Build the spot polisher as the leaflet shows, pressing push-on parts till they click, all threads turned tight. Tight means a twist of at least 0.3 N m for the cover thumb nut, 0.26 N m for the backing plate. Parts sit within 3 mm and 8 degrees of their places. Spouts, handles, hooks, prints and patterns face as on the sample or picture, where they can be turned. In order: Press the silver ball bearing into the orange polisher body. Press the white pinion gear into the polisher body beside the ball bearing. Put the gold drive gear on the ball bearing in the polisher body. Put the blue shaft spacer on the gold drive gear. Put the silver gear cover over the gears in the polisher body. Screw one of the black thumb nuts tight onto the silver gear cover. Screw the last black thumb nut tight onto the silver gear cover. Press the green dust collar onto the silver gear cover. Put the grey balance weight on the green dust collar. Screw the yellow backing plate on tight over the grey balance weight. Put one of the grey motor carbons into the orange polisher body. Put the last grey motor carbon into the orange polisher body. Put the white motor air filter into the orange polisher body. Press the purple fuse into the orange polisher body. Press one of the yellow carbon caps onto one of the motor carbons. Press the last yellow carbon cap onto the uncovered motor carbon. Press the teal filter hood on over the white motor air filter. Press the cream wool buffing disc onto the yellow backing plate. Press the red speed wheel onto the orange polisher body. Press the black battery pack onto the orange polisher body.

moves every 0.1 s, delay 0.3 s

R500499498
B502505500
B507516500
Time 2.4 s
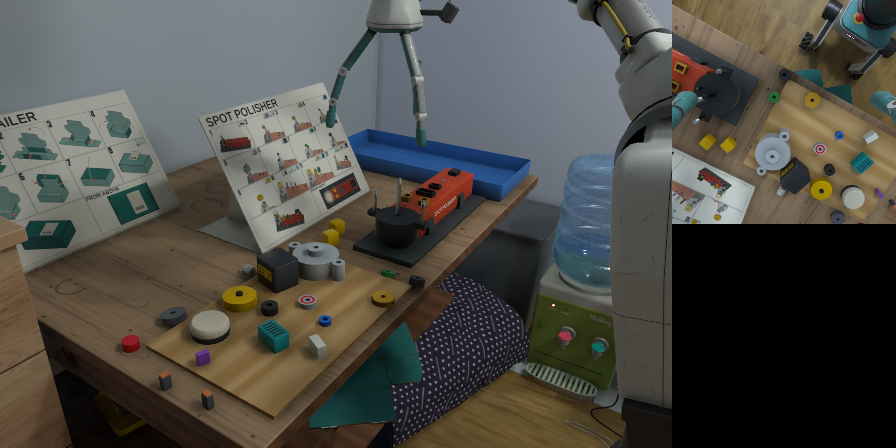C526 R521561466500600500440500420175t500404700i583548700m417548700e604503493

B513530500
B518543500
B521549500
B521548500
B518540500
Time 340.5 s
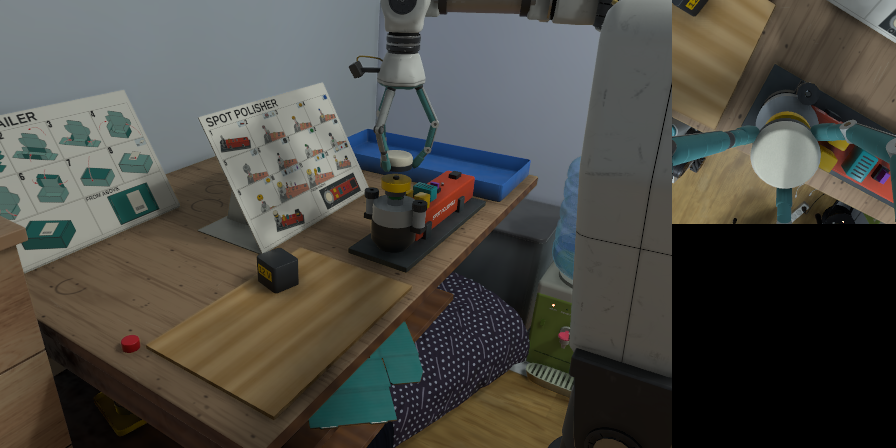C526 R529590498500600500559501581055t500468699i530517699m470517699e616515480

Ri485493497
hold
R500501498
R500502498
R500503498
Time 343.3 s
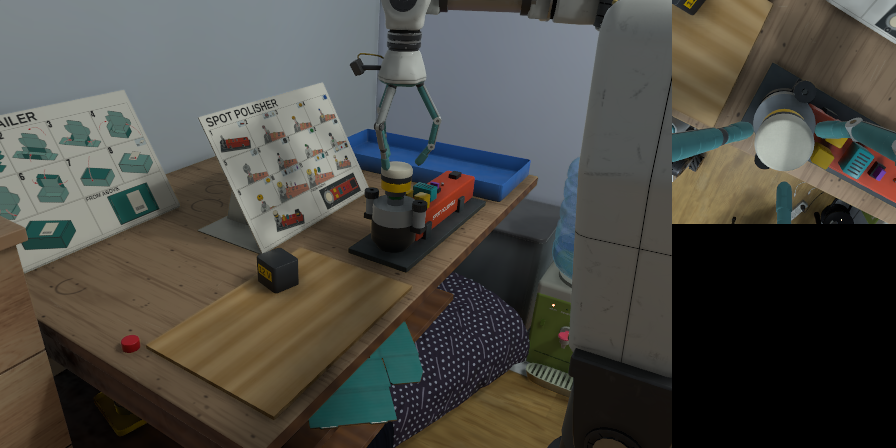C526 R529587499500600500559500581067t500460699i534520699m465520699e616515480

Rt500508500i493496500m507496500
Rt500511500i490494500m510494500
Rt500511500i490494500m510494500
Rt500501500i498498500m502498500
Rt500506499i492496498m507496498
Rt500504500i497498500m503498500
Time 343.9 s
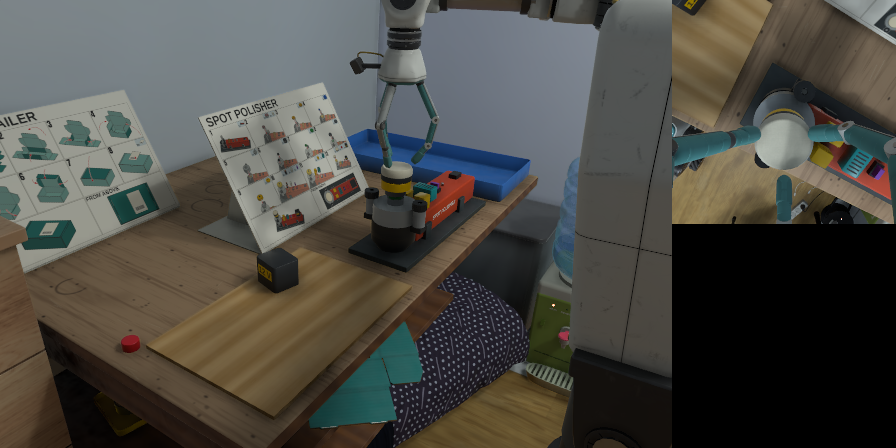C526 R529587499500600500559500581048t500470699i526515699m474515699e616515480

Rt500503500i496498500m504498500
Rt500499501i501500501m499501501
Rt500502500i497498500m503499500
Rt500508499i491495498m509495498
R500503498t500500501i501501500m499500500
R500507498t500497501m496502501
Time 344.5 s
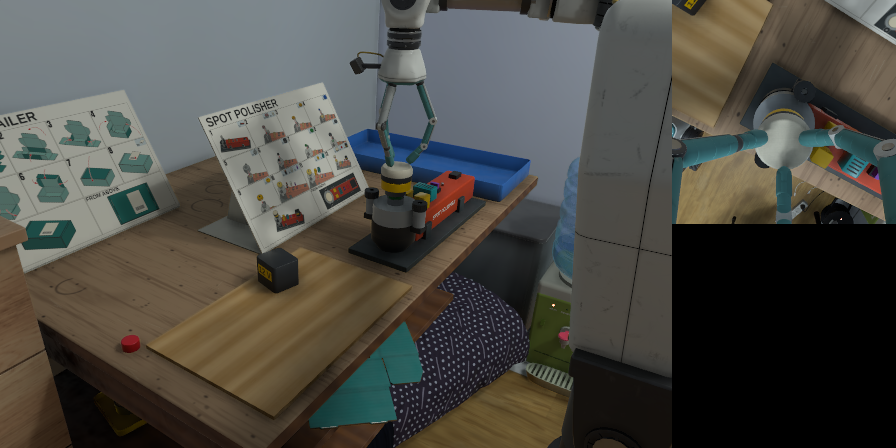C526 R529587499500600500559500581035t500476699i520511699m480512699e616515480

R501511498
R501512499i502501501
R501514499
R501518499
R501518500
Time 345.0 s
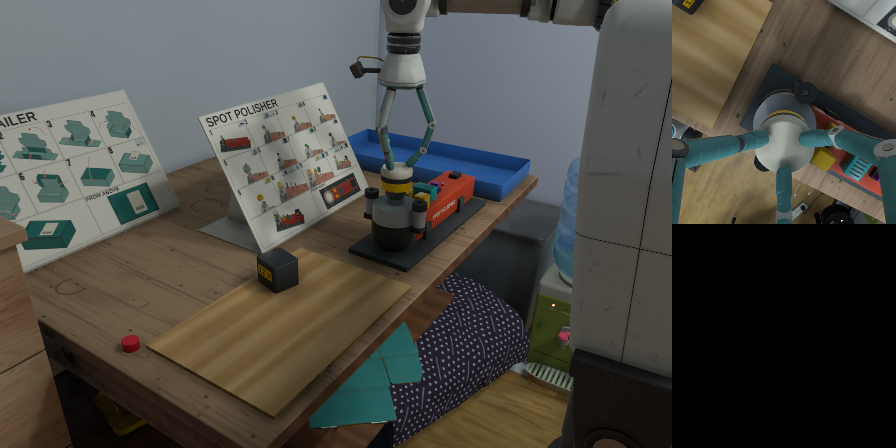C526 R529589498499600500559500581033t500477699i519512699m480512699e616516480

Rt500497501i502499502m499499502
Rt500501500i498497500m501498501
Rt500506499i492494499m507495499
Rt500511497i486491496m513492497
hold
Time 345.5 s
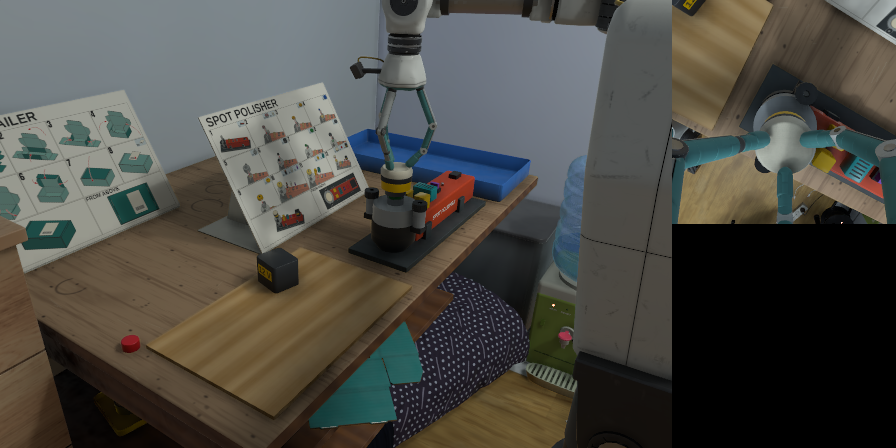C526 R529589498499600501559500581033t500478699i519513698m480512698e616516480

R502510501t500505499i496496499m505496499
R504502503t500495503i510505503m492503503
R504498503t500490504i516509505m485507505
R503495502t500490503i515509504m485508504
R498486497501501499500t500492502i513508503m488508503
